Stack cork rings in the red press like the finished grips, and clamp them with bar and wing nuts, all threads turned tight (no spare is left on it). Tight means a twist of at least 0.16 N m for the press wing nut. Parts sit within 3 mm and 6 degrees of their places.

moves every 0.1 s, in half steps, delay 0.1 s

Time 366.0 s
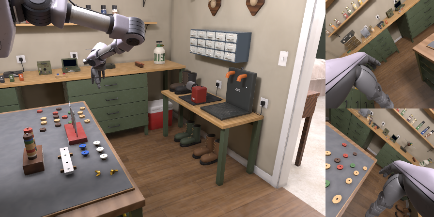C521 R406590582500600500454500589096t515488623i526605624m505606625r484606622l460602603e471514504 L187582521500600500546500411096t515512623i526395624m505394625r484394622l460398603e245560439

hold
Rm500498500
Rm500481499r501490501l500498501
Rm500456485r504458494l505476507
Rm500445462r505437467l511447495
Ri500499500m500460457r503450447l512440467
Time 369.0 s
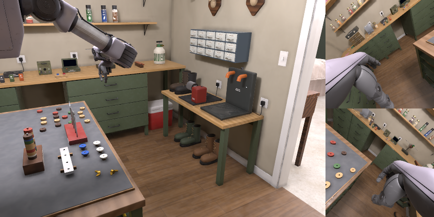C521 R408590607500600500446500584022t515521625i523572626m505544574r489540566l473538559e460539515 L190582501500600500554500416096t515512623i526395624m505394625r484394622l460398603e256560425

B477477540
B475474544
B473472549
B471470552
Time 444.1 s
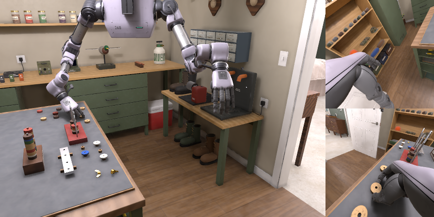C521 R377639581531591529562504422014t515525625i522566625m505544573r489540565l473537559e348553653 L554583473500600500504500600096t515512623i526395624m505394625r484394622l460398603e544560573

R500492500t500511497i499492497m500500497r500500497l500500497
R498484498t501506499i500495499m500500497r500500497
R478480484t502504499i500496499m500500497l500500498
R458480468m500500497r500500497l500501498
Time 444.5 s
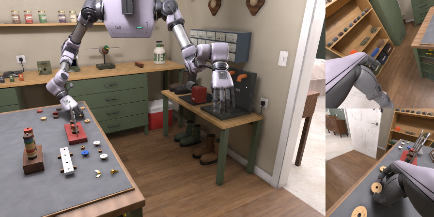C521 R375637580531591529562504422014t514526624i522566625m505544569r489540561l473537556e345550652 L554582473500600500504500600096t515512623i526395624m505394625r484394622l460398603e544560573

R442472448m500500497r500501498
R439464436
R452458425500502500500
R475456418500504500500
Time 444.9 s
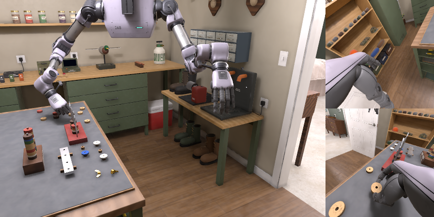C521 R363629566531591529561504421014t515526624i522566625m505544566r488541559l473538554e336547641 L554582473500600500504500600096t515512623i526395624m505394625r484394622l460398603e544560573

R501454413500506500500
R517452412500508500500
R527452413500508500500
R529452415500508500500
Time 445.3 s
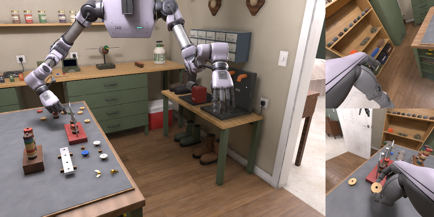C521 R366619547533590528557504418014t515526624i522566625m505544566r488541559l473538554e339553631 L554582473500600500504500600096t515512623i526395624m505394625r484394622l460398603e544560573

R531452412500508500500
R531452412498508500500
R529454415498508500500
R529452415500508500500
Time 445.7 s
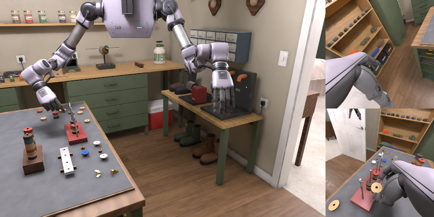C521 R372608529534591525552504415014t515526624i522566625m505544566r488541559l473538554e348562617 L554582473500600500504500600096t515512623i526395624m505394625r484394622l460398603e544560573

R533452414500508500500
R538456424500508500500
R546468459
R552480493
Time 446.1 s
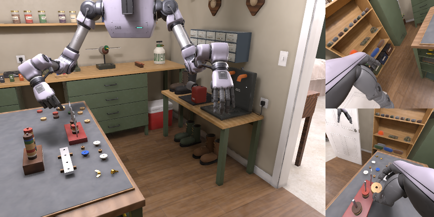C521 R381599513536590524548504412014t515526624i522566625m505544566r488541559l473538554e359567602 L554582473500600500504500600096t515512623i526395624m505394625r484394622l460398603e544560573

R533494507
R512502503
R500504500t502505499m500500501
hold
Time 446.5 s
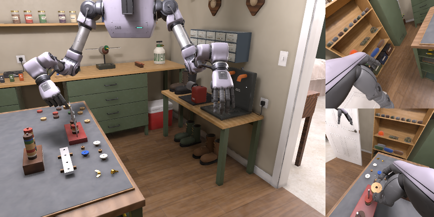C521 R385599514535590524548504412014t515526624i522566625m505544566r488541559l473538554e363569602 L554582473500600500504500600096t515512623i526395624m505394625r484394622l460398603e544560573

hold
hold
R513502509
R524504516
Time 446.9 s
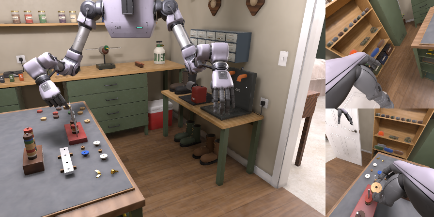C521 R386599515535591524548504412014t516526624i522566625m505544567r488541559l473538554e364569603 L554582473500600500504500600096t515512623i526395624m505394625r484394622l460398603e544560573

R524508516
R515512510
R509514505
R504516502
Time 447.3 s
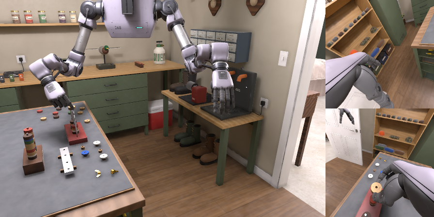C521 R390601517536590524548504412014t516526624i522566625m505544567r488541559l473538554e367571606 L554582473500600500504500600096t515512623i526395624m505394625r484394622l460398603e544560573

R500518500
R500522500
R500530500
R500540500
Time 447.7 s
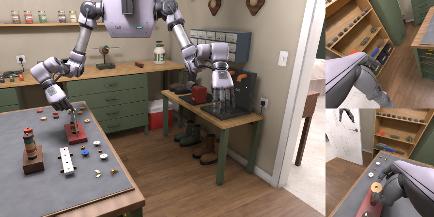C521 R390606517536590524548504412014t516526624i522566625m505544567r488541559l473538554e369572606 L554582473500600500504500600096t515512623i526395624m505394625r484394622l460398603e544560573

R500554500
R500562500
R500550502
R500538502t500504499
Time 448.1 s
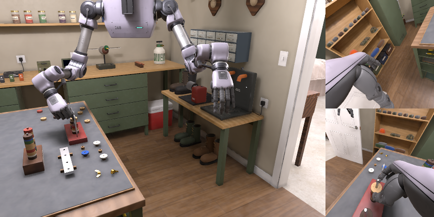C521 R390618517536590524548504412014t516526624i522567625m505544567r488541559l473538554e372573606 L554582473500600500504500600096t515512623i526395624m505394625r484394622l460398603e544560573

R498522500t500501500i500498500
R500510500t500499500i500501500
R500504500
Rt500499500i500501500
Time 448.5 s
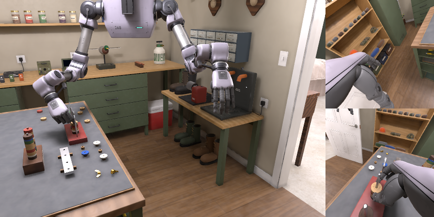C521 R390621517536590524548504412016t515525624i522568625m505544567r488541559l473538554e373574605 L554582473500600500504500600096t515512623i526395624m505394625r484394622l460398603e544560573

Rt500499500i500501500
Rt500497500i500503500
hold
Rm500500503r500499503l500500502
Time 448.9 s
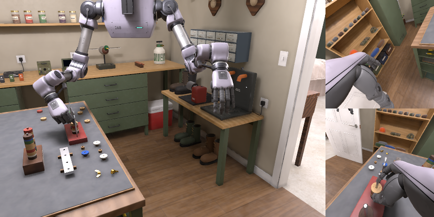C521 R390621517535590524548504412019t515523624i523570625m505544567r488541559l473538554e373574606 L554582473500600500504500600096t515512623i526395624m505394625r484394622l460398603e544560573

R498496498t500498500i500501500m500500505r500499505l500499503
R487474493i500501500m500500505r500499505l500499504
R474448487m500500504r500500504
R460424484l500500502
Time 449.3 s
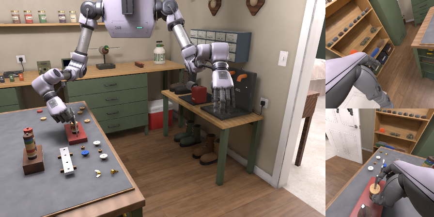C521 R387616516535591524548504412021t515521624i523572625m505544573r489540565l473537558e370572604 L554582473500600500504500600096t515512623i526395624m505394625r484394622l460398603e544560573

R454412487500498500500
R453416511500490500500
R456424539500480500500
R463450570502472500500
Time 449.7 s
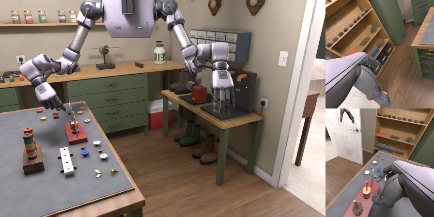C521 R377597518533591526554504416022t515521624i523572625m505544574r489540566l473537559e353564605 L554582473500600500504500600096t515512623i526395624m505394625r484394622l460398603e544560573

R475476591502466500500
R485494604500464498500
R487500606500464498500
R487502608502464498500
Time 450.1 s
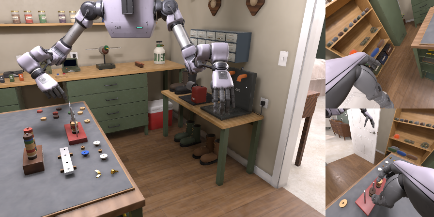C521 R373594539525591533574504433022t515521624i523572625m505544574r489540566l473537559e336551619 L554582473500600500504500600096t515512623i526395624m505394625r484394622l460398603e544560573

R487502606502464498500
R487502604502466498500
R487502608500466500500
R487506604500466500500
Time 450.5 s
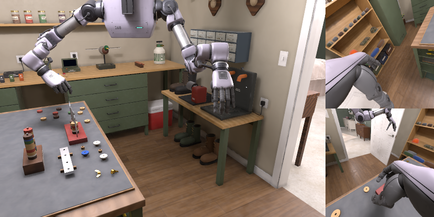C521 R369594563515591539589505455022t515521624i523572625m505544574r489540566l473537559e320527628 L554582473500600500504500600096t515512623i526395624m505394625r484394622l460398603e544560573

R488512600500468498500
R492530593500472498500
R493552585500476500500
R499570570502482500500
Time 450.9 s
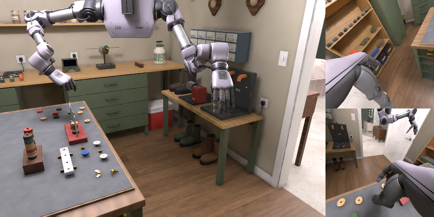C521 R367601583507591541597504475022t515521624i523572625m505544574r489540566l473538559e314508626 L554582473500600500504500600096t515512623i526395624m505394625r484394622l460398603e544560573

R501578550502490500500
R504586536
R503594530500498502500
R507592525
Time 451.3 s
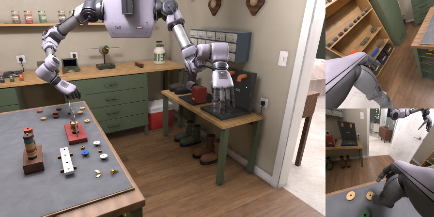C521 R367619593505590542598504479022t515521624i523572625m505544574r489540566l473537559e330538645 L554582473500600500504500600096t515512623i526395624m505394625r484394622l460398603e544560573

R508578521
R503554514
R501526506
R500508500
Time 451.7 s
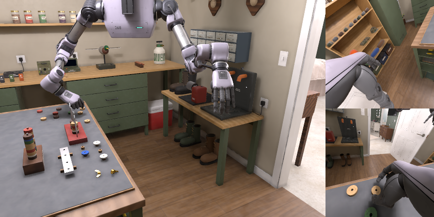C521 R369632596505590542598504479022t515521624i523572625m505544574r489540566l473537559e342550648 L554582473500600500504500600096t515512623i526395624m505394625r484394622l460398603e544560573

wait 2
R500500500
hold
R504508500
R512520499
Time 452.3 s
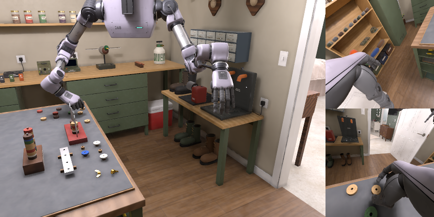C521 R368632596505591542598505480022t515521624i523572625m505544574r489540566l473537559e343551648 L554582473500600500504500600096t515512623i526395624m505394625r484394622l460398603e544560573

R514530499
R508530497
R502524498t500503500i500497500
R502514498t500504500i500496500
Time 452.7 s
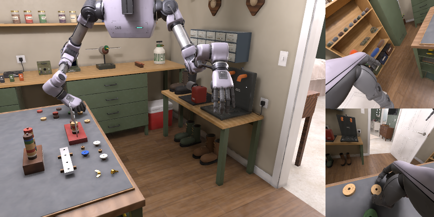C521 R371638595505590542598504479022t515521624i523572625m505544574r489540566l473538559e350557647 L554582473500600500504500600096t515512623i526395624m505394625r484394622l460398603e544560573

R500506500t500504500i500495500
Rt500503500i500495500
Rt500503500i500495500
Rt500501500i500498500
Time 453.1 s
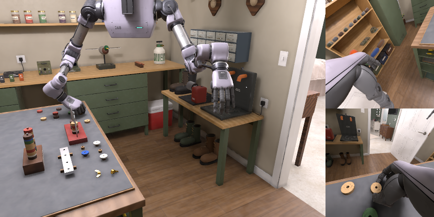C521 R371639595505591542598504480015t515525624i522567626m505544574r489540566l473537559e351558647 L554582473500600500504500600096t515512623i526395624m505394625r484394622l460398603e544560573

Rt500505499i500495498m500500499r500500499l500500499
R500498502t500510498i499491497m500500497r500500497l500500497
R502490502t501511498i499490497
R497482486500504500500t501512497i499490497m500500497r500500497l500500497
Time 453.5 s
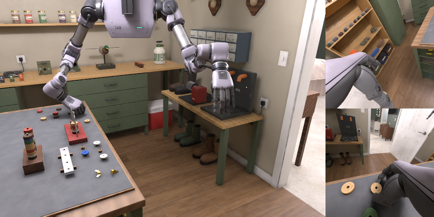C521 R371638596505590542598505479014t514526624i522565625m505544571r489540563l473538557e350557648 L554582473500600500504500600096t515512623i526395624m505394625r484394622l460398603e544560573

R490480463500510500500t502511497m500500497r500500497l500500498
R483476437500516500500i499489497m500500497l500500498
R481470417500524498500m500500497r500500497l500500498
R483464409500526500500
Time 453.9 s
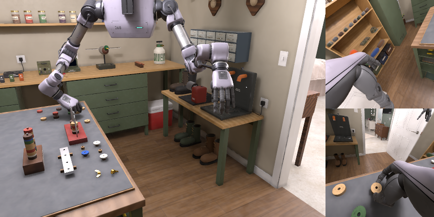C521 R368633583510590541595504468013t514526624i522565625m505544568r489540560l473538554e345556641 L554582473500600500504500600096t515512623i526395624m505394625r484394622l460398603e544560573

R486458407500528500500m500500497r500501497l500501498
R492452408498528500500
R497446412498528500500t503511498m500500497r500501498l500501498
R503442413500528500500
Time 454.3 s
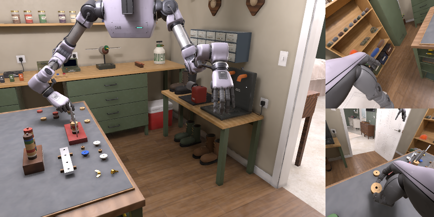C521 R366622563518591538586504449013t515526624i522565625m505544564r488541557l473539552e340555631 L554582473500600500504500600096t515512623i526395624m505394625r484394622l460398603e544560573

R505442417500526500500
R506442419500526500500m500501499r500501499l500501499
R505442417500528500500
R505442415498528500500
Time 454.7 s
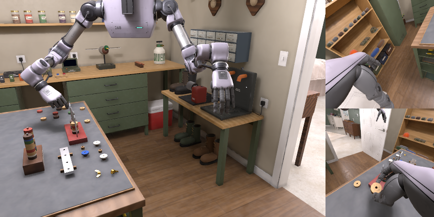C521 R368609545525590534574505433014t515526624i522565625m505545563r488542556l472539551e339555623 L554582473500600500504500600096t515512623i526395624m505394625r484394622l460398603e544560573

R505442417498526500500
R512446426500526498500
R524456437500530500500
R534476462500530500500
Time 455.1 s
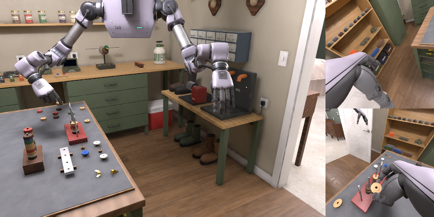C521 R371598528532590528558505418014t515526624i522565625m505545563r488542556l472540551e342557614 L554582473500600500504500600096t515512623i526395624m505394625r484394622l460398603e544560573

R546500495498524500500
R539510512498514500500
R519510510500506500500
R502506502
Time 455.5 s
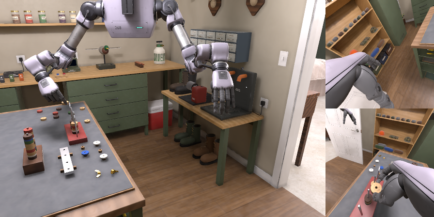C521 R378598528535591523547504412014t515526624i522565625m505545563r488542556l472540551e347562618 L554582473500600500504500600096t515512623i526395624m505394625r484394622l460398603e544560573

hold
hold
hold
R513500507
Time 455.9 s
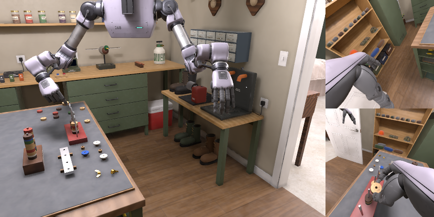C521 R378599528535591523547504412014t515526624i522565625m505545563r488542556l472540551e347562618 L554582473500600500504500600096t515512623i526395624m505394625r484394622l460398603e544560573

R526502513
R528508513
R517514508
R508516503
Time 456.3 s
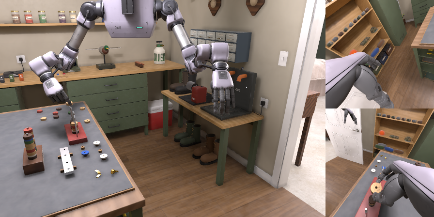C521 R383600530535591523547504412014t515526624i522565625m505545563r488542556l472540551e352565620 L554582473500600500504500600096t515512623i526395624m505394625r484394622l460398603e544560573

R502516502
R500516500
R500520500
R500530500
